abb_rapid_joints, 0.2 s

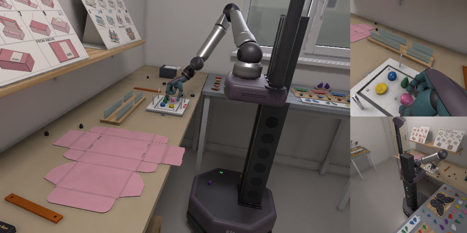R joints 68 60 47 129 -26 -9 -17, 418 5 822, -7 42 -90, 99 15 0, 19, tips 15 23 124, 15 71 125, 6 43 74, -10 40 66, -21 39 59. Torso joints 685. Base. Camera 173 1243 1294, 16 -89 -42, -97 -21 7
MoveAbsJ [67.5,60.3,46.8,129.2,-25.7,-8.6,-17.2], vmax, fine, tool0;
g_MoveTo 19.4;
Set_thumb [14.9,22.7,124.4];
Set_index [15.3,70.9,125.4];
Set_middle [6.2,43.4,74.0];
Set_ring [-9.7,40.4,65.9];
Set_little [-21.4,39.1,59.3];
Set_torso [685.1];
Set_base [0.0,0.0,0.0];

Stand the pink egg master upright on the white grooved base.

MoveAbsJ [66.8,61.3,45.8,128.9,-25.8,-9.6,-17.5], vmax, fine, tool0;
g_MoveTo 13.6;
Set_thumb [14.9,26.7,124.4];
Set_index [15.3,65.9,125.4];
Set_middle [6.2,43.4,73.6];
Set_ring [-9.7,40.7,65.2];
Set_little [-20.8,38.9,59.3];
Set_base [0.0,0.1,0.0];
